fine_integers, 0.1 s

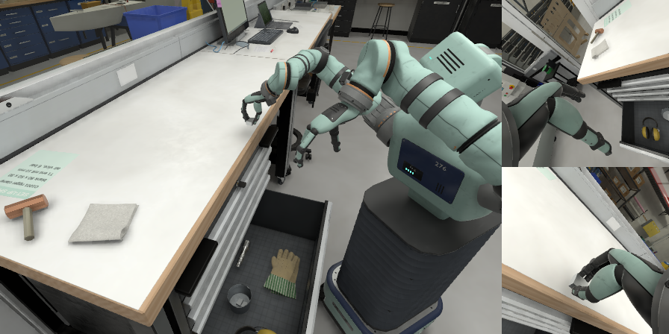R 495 -421 853, 6 -7 -100, 53 -84 9, 16, tips 13 24 105, 17 52 106, 3 53 105. L 529 -29 970, 0 0 -100, -100 0 0, 81, tips 13 10 103, 18 -89 104, 3 -90 105. Camera 862 331 1302, -35 -71 -62, -90 44 0
49548,-42058,85344,29379,8480,543,1581,1253,2384,10452,1729,5180,10590,309,5270,10490,52856,-2918,96975,22217,-22201,-46,8060,1271,1031,10332,1784,-8903,10426,344,-8953,10525

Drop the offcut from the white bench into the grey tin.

47843,-41247,85721,28703,10792,576,137,1462,4299,9800,1699,3853,10100,349,4814,10321,52837,-2943,96983,22224,-22205,-20,8060,1271,1031,10332,1784,-8903,10426,344,-8953,10525
